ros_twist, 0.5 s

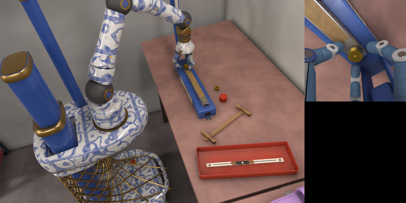R 498 175 860, 0 0 -100, -25 97 0, 43, tips 0 -30 147, 26 15 146, -26 15 146. Camera 130 -788 1662, 11 70 -71, 94 -30 -15

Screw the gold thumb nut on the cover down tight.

twist: {linear: {x: 0.000, y: 0.000, z: 0.000}, angular: {x: 0.00, y: 0.00, z: 0.00}}
gripper: {position: 0.027}
thumb: {thumb_x: 0.000, thumb_y: 0.017, thumb_z: 0.000}
index: {index_x: -0.010, index_y: -0.005, index_z: 0.001}
middle: {middle_x: 0.008, middle_y: -0.005, middle_z: 0.001}
